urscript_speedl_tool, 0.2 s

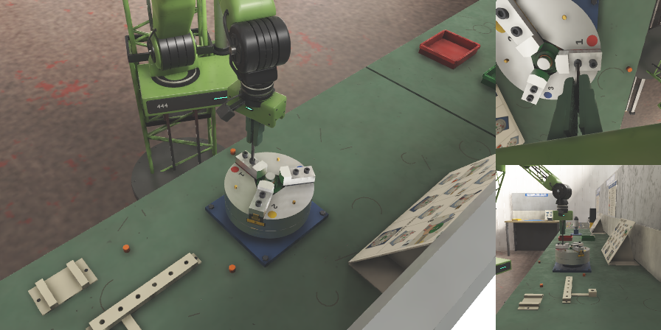R 30 650 694, 0 100 0, -82 0 57, 5. Base. Camera 838, 2 72 70, 100 -2 0

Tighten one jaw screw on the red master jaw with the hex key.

speedl(in_tool([0.001, -0.006, 0.000, -0.02, 0.00, 1.54]), a=5)
rq_move(255)
set_base([0.000, 0.000, 0.00])
